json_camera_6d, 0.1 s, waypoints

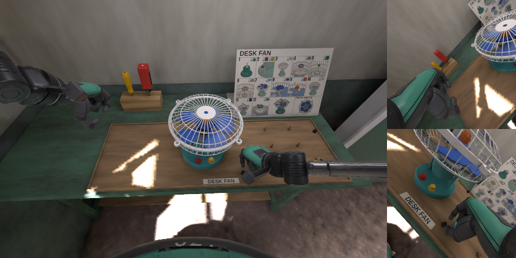R 184 139 597, 0 64 77, -30 -73 61, 6, tips 15 32 123, 16 62 124, 6 44 74, -10 40 65, -21 39 59. L -252 -30 466, 0 64 77, -23 75 -62, 14, tips 18 -26 107, 17 -68 108, 6 -43 74, -10 -40 66, -21 -39 59. Base. Head 0 49. Camera 1427, 0 -64 -76
{"right": {"position": [0.184, 0.139, 0.597], "rotation": [-0.953, 0.234, -0.194, -0.304, -0.733, 0.609], "gripper": 0.006, "thumb": [0.015, 0.032, 0.123], "index": [0.016, 0.062, 0.124], "middle": [0.006, 0.044, 0.074], "ring": [-0.010, 0.040, 0.065], "little": [-0.021, 0.039, 0.059]}, "left": {"position": [-0.252, -0.030, 0.466], "rotation": [0.974, 0.176, -0.144, -0.228, 0.747, -0.624], "gripper": 0.014, "thumb": [0.018, -0.026, 0.107], "index": [0.017, -0.068, 0.108], "middle": [0.006, -0.043, 0.074], "ring": [-0.010, -0.040, 0.066], "little": [-0.021, -0.039, 0.059]}, "base": [0.000, 0.000, 0.000], "head": [0.000, 0.850]}

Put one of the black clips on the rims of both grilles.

{"right": {"position": [0.184, 0.141, 0.600], "rotation": [-0.954, 0.230, -0.194, -0.301, -0.731, 0.612], "gripper": 0.012, "thumb": [0.015, 0.028, 0.125], "index": [0.015, 0.066, 0.125], "middle": [0.006, 0.043, 0.074], "ring": [-0.010, 0.039, 0.066], "little": [-0.021, 0.039, 0.058]}, "left": {"position": [-0.252, -0.030, 0.467], "rotation": [0.973, 0.178, -0.145, -0.230, 0.744, -0.627], "gripper": 0.014, "thumb": [0.018, -0.026, 0.107], "index": [0.017, -0.068, 0.108], "middle": [0.006, -0.043, 0.073], "ring": [-0.010, -0.040, 0.066], "little": [-0.021, -0.039, 0.058]}, "base": [0.000, 0.000, 0.000], "head": [0.003, 0.838]}
